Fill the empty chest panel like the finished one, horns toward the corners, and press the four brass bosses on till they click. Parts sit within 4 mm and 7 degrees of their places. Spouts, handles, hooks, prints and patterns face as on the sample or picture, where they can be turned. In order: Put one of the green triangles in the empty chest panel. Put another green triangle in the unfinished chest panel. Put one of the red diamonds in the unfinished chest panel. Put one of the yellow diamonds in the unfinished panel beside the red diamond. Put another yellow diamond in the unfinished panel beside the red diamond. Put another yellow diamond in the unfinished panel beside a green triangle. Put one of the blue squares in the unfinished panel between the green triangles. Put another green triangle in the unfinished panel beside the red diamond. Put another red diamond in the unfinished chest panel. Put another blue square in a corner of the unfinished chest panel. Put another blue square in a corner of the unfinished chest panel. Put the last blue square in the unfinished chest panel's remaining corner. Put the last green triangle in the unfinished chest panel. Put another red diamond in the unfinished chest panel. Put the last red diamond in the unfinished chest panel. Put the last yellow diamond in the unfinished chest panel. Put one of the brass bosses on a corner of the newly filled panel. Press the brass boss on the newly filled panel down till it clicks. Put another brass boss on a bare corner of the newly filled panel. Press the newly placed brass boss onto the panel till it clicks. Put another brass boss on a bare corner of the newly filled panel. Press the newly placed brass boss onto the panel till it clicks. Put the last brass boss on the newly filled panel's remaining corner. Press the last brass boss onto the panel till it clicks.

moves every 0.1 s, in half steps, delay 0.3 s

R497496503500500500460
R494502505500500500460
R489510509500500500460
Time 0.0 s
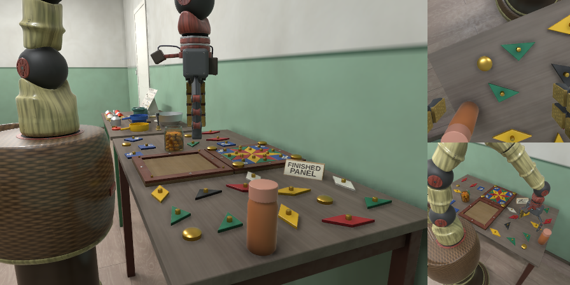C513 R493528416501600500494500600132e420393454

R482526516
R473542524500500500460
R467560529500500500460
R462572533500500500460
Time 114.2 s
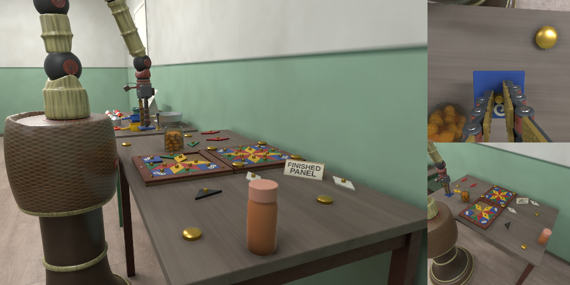C513 R422549612501600501454499589013e382393565

R583496428
R583498428497502497500
R583496428
R582498426499504498500
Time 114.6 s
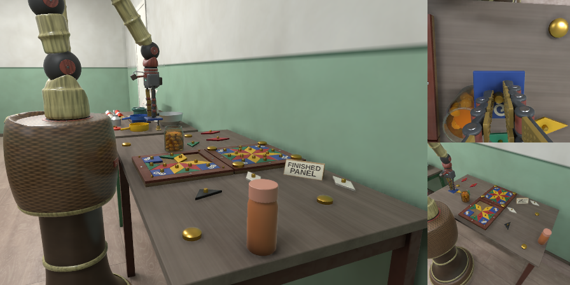C513 R438542599499600501456499590013e385391560

R583498425
R583498425
R585498427497502497500
R583498428497504497500
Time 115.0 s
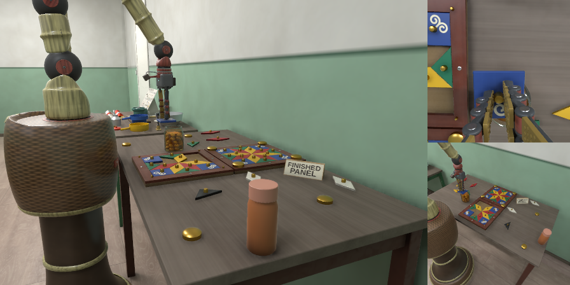C513 R454542586499600501457499590013e394393556

R582504429
R567532440499502498500
R549566455
R529592472
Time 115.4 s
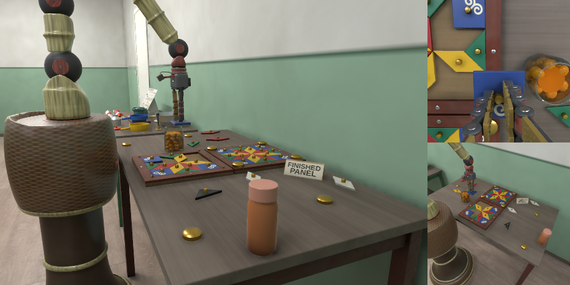C513 R473542569500600501459499591013e404396552

R514600485
R503590492
R499574496
R497552497
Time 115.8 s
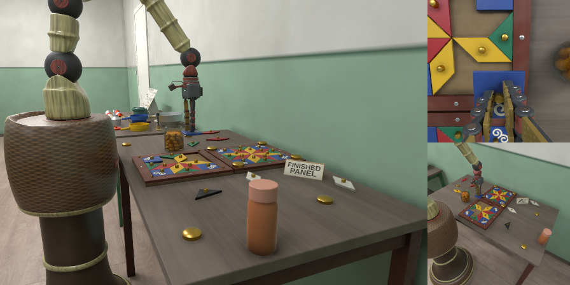C513 R481559563499600500459499591013e419406552

R497534497
R500512497
R497502497
hold
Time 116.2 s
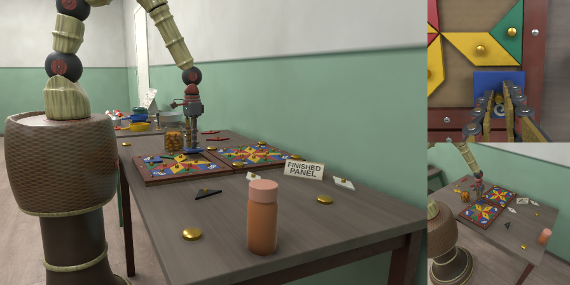C513 R481571562500600500459500591013e426413553

hold
R497500500
R496504498
R496510498
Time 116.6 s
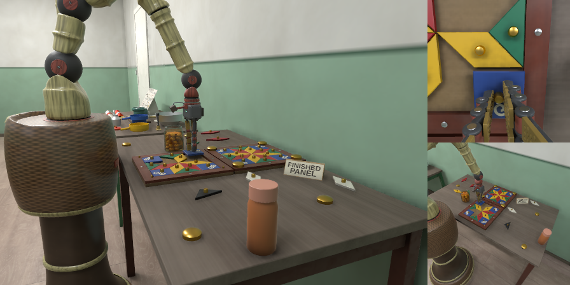C513 R481572562500600500459500591013e427413553

R497510497
R499510498
R499510498500500500510
hold
